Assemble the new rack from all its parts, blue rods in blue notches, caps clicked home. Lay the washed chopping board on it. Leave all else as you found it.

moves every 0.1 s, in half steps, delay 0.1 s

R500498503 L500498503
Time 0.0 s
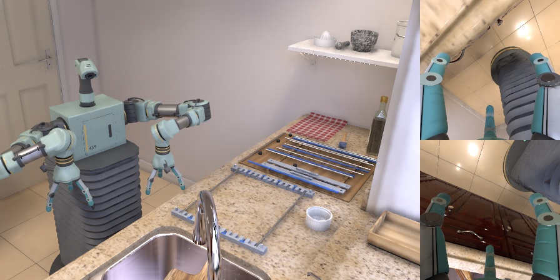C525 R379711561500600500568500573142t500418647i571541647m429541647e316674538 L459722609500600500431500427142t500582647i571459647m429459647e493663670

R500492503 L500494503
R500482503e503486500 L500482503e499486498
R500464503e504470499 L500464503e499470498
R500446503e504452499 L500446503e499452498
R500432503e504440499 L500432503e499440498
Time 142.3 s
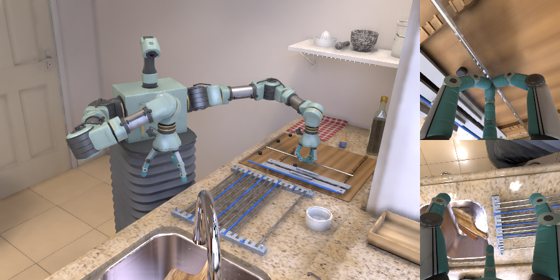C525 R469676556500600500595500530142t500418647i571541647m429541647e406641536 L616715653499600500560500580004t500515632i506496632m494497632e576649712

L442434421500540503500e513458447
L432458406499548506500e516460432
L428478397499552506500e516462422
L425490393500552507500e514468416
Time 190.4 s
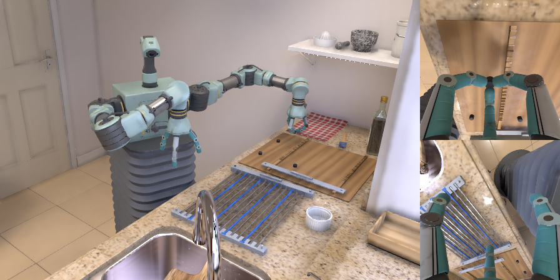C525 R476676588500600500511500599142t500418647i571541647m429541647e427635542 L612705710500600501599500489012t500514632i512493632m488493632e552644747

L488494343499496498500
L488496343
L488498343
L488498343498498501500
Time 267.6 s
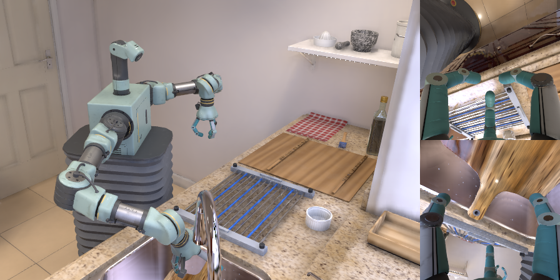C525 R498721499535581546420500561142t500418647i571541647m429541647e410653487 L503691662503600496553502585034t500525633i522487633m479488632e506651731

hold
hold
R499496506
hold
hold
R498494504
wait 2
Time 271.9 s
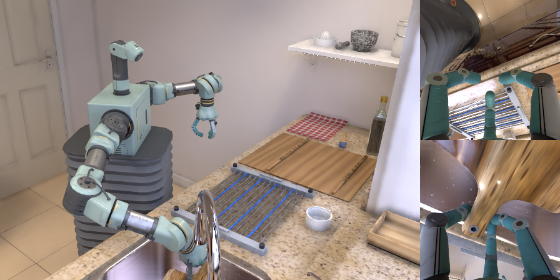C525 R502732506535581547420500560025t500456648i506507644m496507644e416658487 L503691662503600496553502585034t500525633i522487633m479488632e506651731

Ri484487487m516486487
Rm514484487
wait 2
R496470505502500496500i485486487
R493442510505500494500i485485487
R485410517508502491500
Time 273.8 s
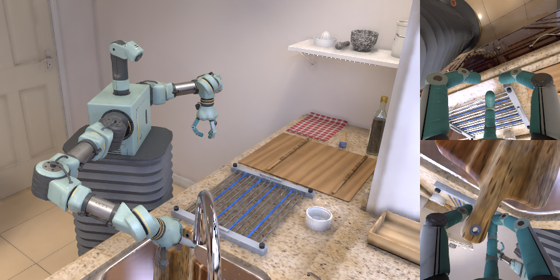C525 R485704498545566560420500560025t500457648i507508645m497508643e395647489 L503691662503600496553502585034t500525633i522487633m479488632e506651731

R476400476
R491362495
R497344502500500500500
R499338508
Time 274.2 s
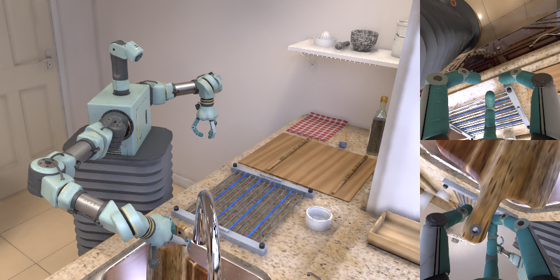C525 R481693492546564561420500560025t500457648i507508645m496508643e392645490 L503691661503600497553502585034t500525633i522487633m479488632e506651732

R501338512e515498496
R504338512e528504494
R505336514e543510490
R505336514e561510488
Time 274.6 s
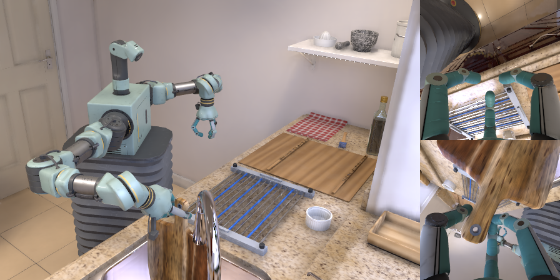C525 R481670493545565561420499560025t500457648i507508645m496508643e393644490 L503691662503600496553502585034t500525633i522487633m479488632e506651732

R505352516e575514485
R507428520e541508491
R510504523
R514508527
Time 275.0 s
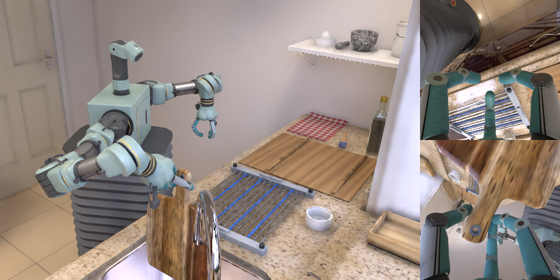C525 R483649495546565561420500560025t500457648i507508645m496508643e401645488 L503691662503600496553502585034t500525633i522487633m479488632e506651731

R517464535
R524412547500498497500
R532390558
R541394569499498498500
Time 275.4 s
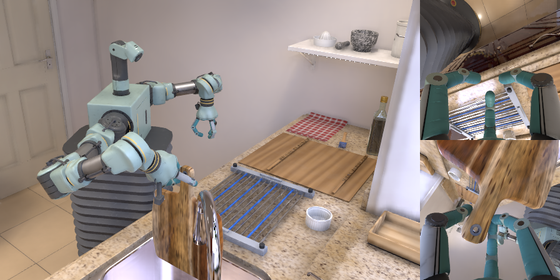C525 R485648499545565561420499560025t500457648i507508645m497508643e403646488 L503691661503600497553502585034t500525633i522487633m479488632e506651731

R548404579e631510500
R554418593499498498500
R558432602499496498500
R563454611
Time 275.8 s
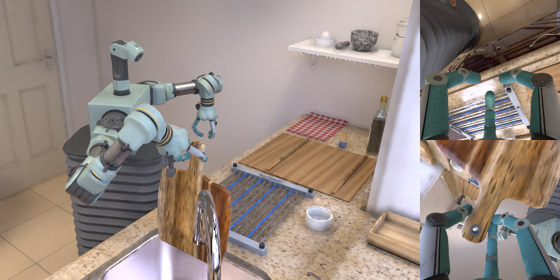C525 R493634509545565562420500559025t500457648i507508645m496508643e422648487 L503691662502600497553502585034t500525633i522487633m479488632e506651731

R567474613
R565494611500496500500
R562506604
R552514591
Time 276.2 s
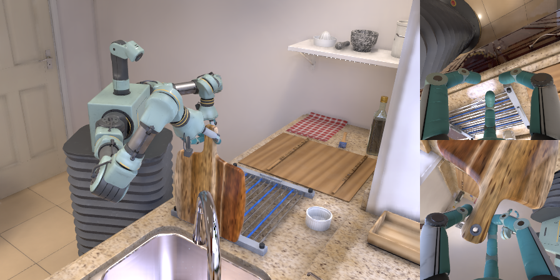C525 R502629526544565562419500558025t500457648i507508645m496508643e437649490 L503691662503600496553502585034t500525633i522487633m479488632e506651731

R544516580500498497500
R536516566
R527516555
R521516540
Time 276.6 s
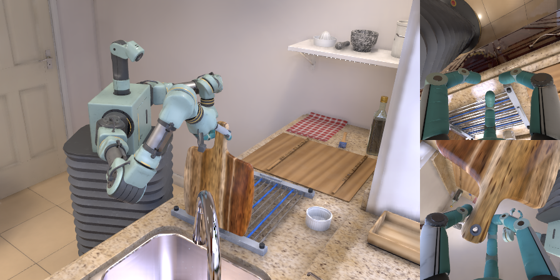C525 R510632538543564563418500557025t500457648i507508645m496508643e446652492 L503691662503600496553502585034t500525633i522487633m479488632e507651731

R512516529
R505510516
hold
hold
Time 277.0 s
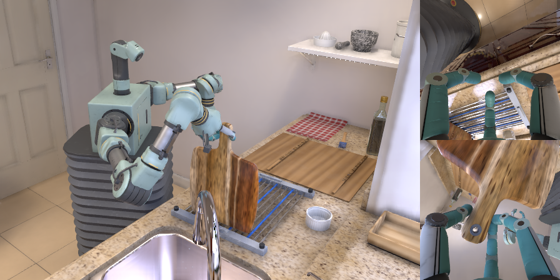C525 R513635543544564563418500557025t500457648i507508645m497508643e449655494 L503691662503600496553502585034t500525633i522487633m479488632e507651731

hold
hold
hold
hold
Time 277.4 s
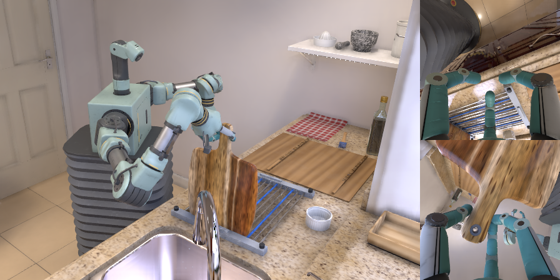C525 R513636543544564563418500557025t500457648i507508645m496508643e449655494 L503691662503600496553502585034t500525633i522487633m479488632e507651731

R496494505
hold
hold
hold
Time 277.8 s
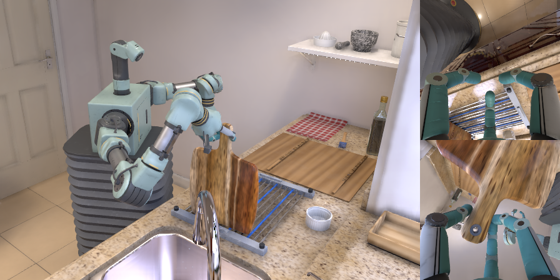C525 R513636544544564563418500557025t500457648i507508645m496508643e450655494 L503691662503600496553502585034t500525633i522487633m479488632e507651731

R514502527494500502500
R531510554488500507500
R556514588481498512500
R573518611478500514500
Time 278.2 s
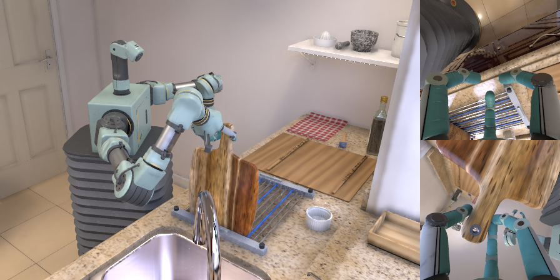C525 R515636546543565562418500557025t500457648i507508645m496508643e452655495 L503691662503600497553502585034t500525633i522487633m479488632e507651731

R582528623475500517500
R586534628475500517500
R585540627473500518500
R581548625475500517500
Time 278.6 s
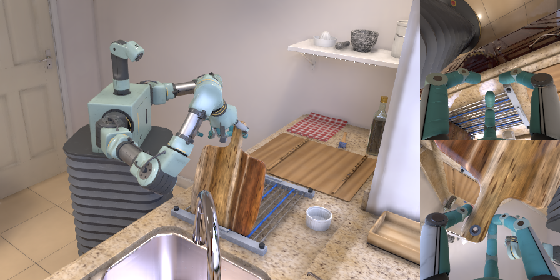C525 R526641562537576554417500556025t500457648i507508645m496508644e468650504 L503691662502600496553502585034t500525633i522487633m479488632e507651731

R577556620475500517500
R575568617474500515500e594488602
R573580611472500516500e589498606
R568592604472500516500e582506606
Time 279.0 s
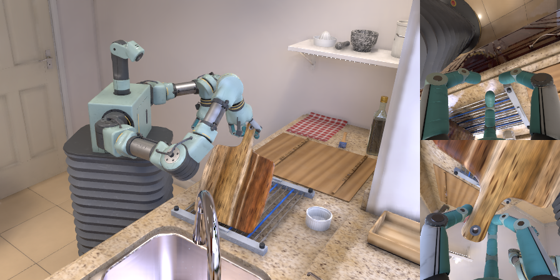C525 R538650580529585543417500556025t500457648i507508645m496508644e483645518 L503691662503600496553502585034t500525633i522487633m479488632e507651731

R563602595473500518500
R557614587475500517500
R550624578475500517500
R544634567475500517500
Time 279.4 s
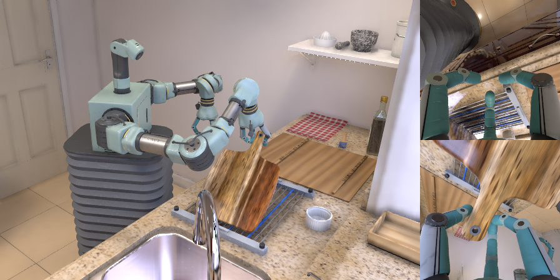C525 R548665595521593530417500556025t500458648i506508644m496508644e494646533 L503691662503600496553502585034t500525633i522487633m479488632e507650731

R536640556473500518500
R530644545473500518500
R522646536475500517500
R517646525475502517500
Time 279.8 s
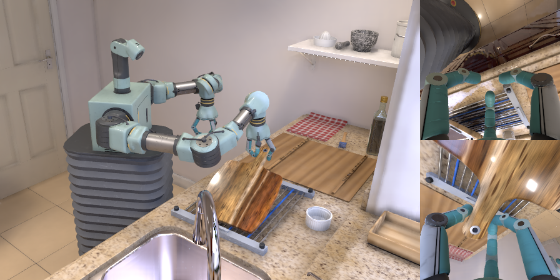C525 R554685605512598517417500556026t500458648i506508644m495508644e501651547 L503691662503600496553502585034t500525633i522487633m479488632e507650731

R509630515478502514500
R503610508483502513500e511554557
R500586503487500510500e509544544
R497568500490500507500
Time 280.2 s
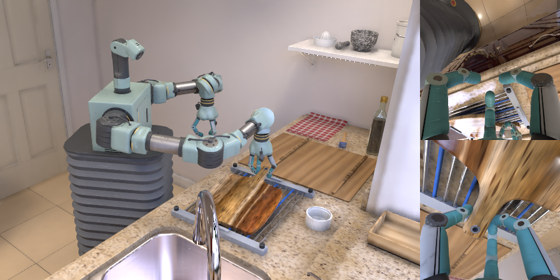C525 R557706608504600504417501556026t500458648i506508644m495508644e504658557 L503691662503600496553502585034t500525633i522487633m479488632e507650731

R496544498494500505500
hold
hold
hold
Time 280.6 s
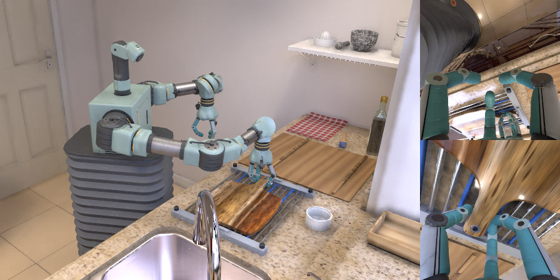C525 R557716608500600500417500556026t500458648i506508644m495509644e504663561 L503691662502600496553502585034t500525633i522487633m479488632e507651731

hold
hold
Rt500483499i509505499m491505499
Rt500467497
Rt500468496i509505499m491505499
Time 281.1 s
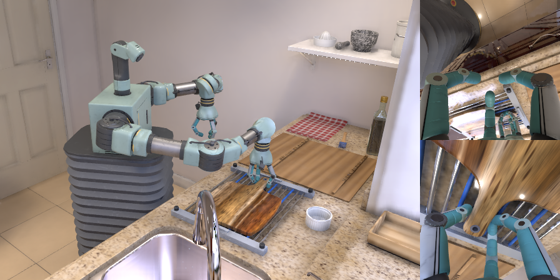C525 R557716608500600499417500556031t500453647i508509643m493509643e504663561 L503691662503600496553502585034t500525633i522487633m479488632e507651731

Rt500475495i510506499m491505498
Rt500502500i510504502m488504502
R499500498t500512502i508502503m491502503
Rt500515503i505499504m494500504
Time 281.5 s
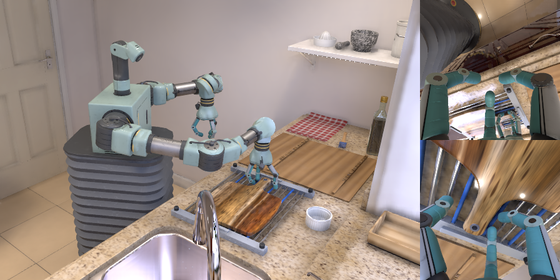C525 R557716608500600500417500556065t500427644i520515643m481515643e504663561 L503691662503600496553502585034t500525633i522487633m479488632e507651731

hold
Rt500504501m499498501
Rt500502500
hold
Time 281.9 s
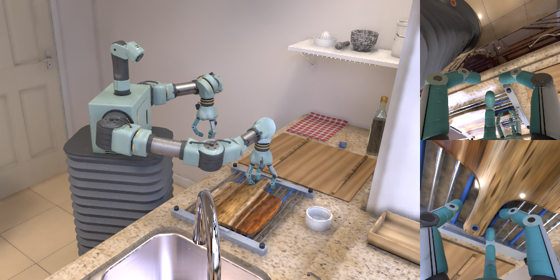C525 R557716608500600500417500556060t500440647i523514647m477514646e504663561 L503691662503600496553502585034t500525633i522487633m479488632e507651731

Ri500499500
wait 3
Ri499499500
R496498495
Ri499500500
Ri500501500
R496498495i501501500
Ri502501500
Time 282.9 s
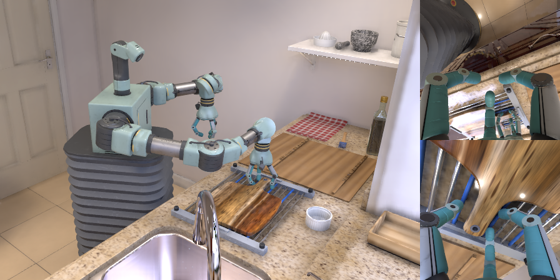C525 R557716608500600500417500556059t500440646i522513646m477513646e504663561 L503691662503600496553502585034t500525633i522487633m479488632e507651731

hold
hold
R496470498
R496438498i500500501
R492418493
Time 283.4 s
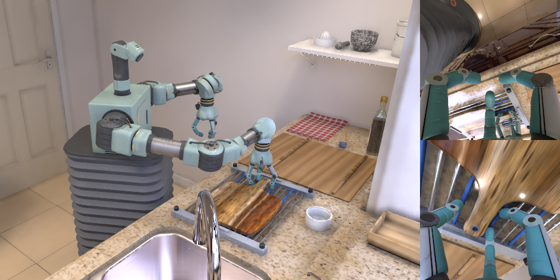C525 R557715608500600500417500556060t500440646i524514646m477513646e504663561 L503691662503600496553502585034t500525633i522487633m479488632e507651731

R492434493
R492460493
Ri499500499
hold
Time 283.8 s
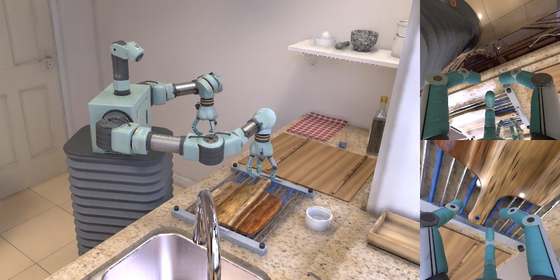C525 R556706607500600500417500556060t500440646i523514647m477513646e504656560 L503691662503600496553502585034t500525633i522487633m479488632e507651731

hold
R495478496
R491456495
R477432477
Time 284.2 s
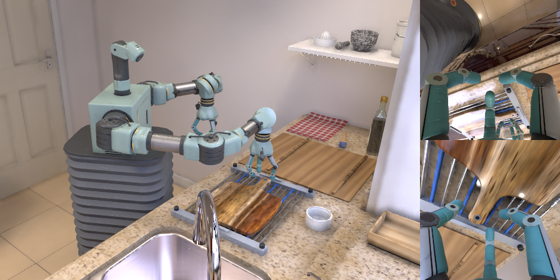C525 R556705607500600500417500556059t500440646i523514646m477513646e504655559 L503691662502600496553502585034t500525633i522487633m479488632e507651731

R459416461
R445412442
R433412430
R429416424
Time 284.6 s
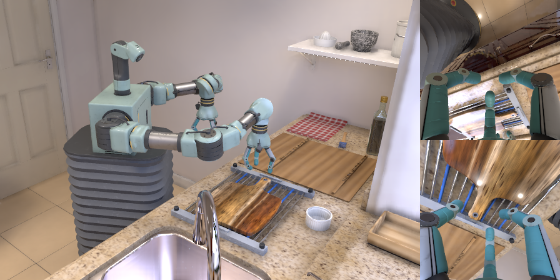C525 R551693601500600500417500557059t500440646i523514646m477513646e503649553 L503691662503600496553502585034t500525633i522487633m479488632e507651731

R429420424
R437432435
R447444447
R464464467
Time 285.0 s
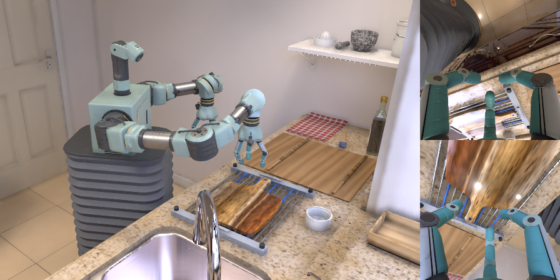C525 R542682590501600500418501557059t500440646i523514646m477513646e497642540 L503691662503600496553502585034t500525633i522487633m479488632e507651731

hold
hold
hold
hold
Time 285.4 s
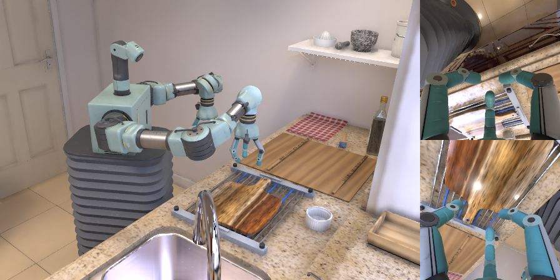C525 R538679587500600500417500556059t500440646i523514646m477513646e495639536 L503691662503600496553502585034t500525633i522487633m479488632e507651731

hold
hold
hold
hold
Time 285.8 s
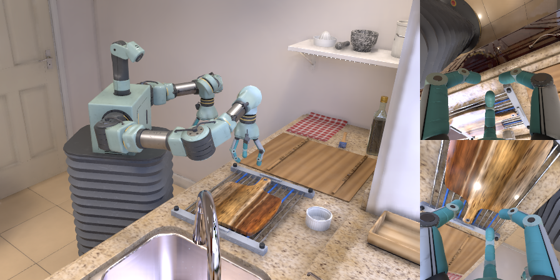C525 R538679587500600500417500556059t500440646i523514646m477513646e494639536 L503691662503600496553502585034t500525633i522487633m479488632e507651731

hold
hold
hold
hold
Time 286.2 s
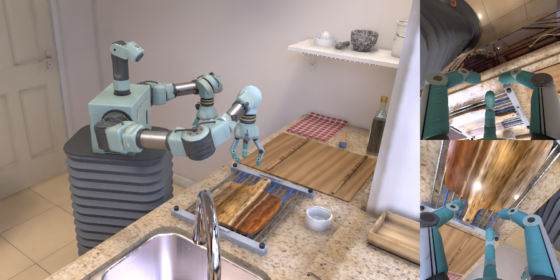C525 R538679587500600500418500557059t500440646i523514646m477513646e494639536 L503691662503600496553502585034t500525633i522487633m479488632e507651731

done
